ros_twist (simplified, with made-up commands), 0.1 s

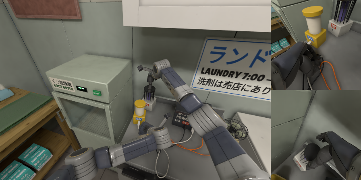R 782 -152 1036, 10 13 -99, 99 -13 9, 96, tips 15 -12 123, 21 106 124, 4 106 125, -13 107 122, -28 104 102. L 548 -130 870, 35 -34 -87, -69 -72 1, 2, tips 19 -34 106, 19 -57 108, 6 -45 62, -10 -43 55, -22 -42 51. Base. Camera 123 -8 1464, 82 -6 -57, -8 -100 0

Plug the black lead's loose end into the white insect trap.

right_twist: {linear: {x: 0.010, y: -0.001, z: -0.050}, angular: {x: 0.00, y: 0.00, z: 0.00}}
right_gripper: {position: 0.096}
right_thumb: {thumb_x: 0.000, thumb_y: 0.000, thumb_z: 0.000}
right_index: {index_x: 0.000, index_y: 0.000, index_z: 0.000}
right_middle: {middle_x: 0.000, middle_y: 0.000, middle_z: 0.000}
right_ring: {ring_x: 0.000, ring_y: 0.000, ring_z: 0.000}
right_little: {little_x: 0.000, little_y: 0.000, little_z: 0.000}
left_twist: {linear: {x: 0.000, y: 0.000, z: 0.000}, angular: {x: 0.00, y: 0.00, z: 0.00}}
left_gripper: {position: 0.000}
left_thumb: {thumb_x: 0.000, thumb_y: 0.000, thumb_z: 0.000}
left_index: {index_x: 0.000, index_y: 0.000, index_z: 0.000}
left_middle: {middle_x: 0.000, middle_y: 0.000, middle_z: 0.000}
left_ring: {ring_x: 0.000, ring_y: 0.000, ring_z: 0.000}
left_little: {little_x: 0.000, little_y: 0.000, little_z: 0.000}
cmd_vel: {linear: {x: 0.000, y: 0.000}, angular: {z: 0.00}}
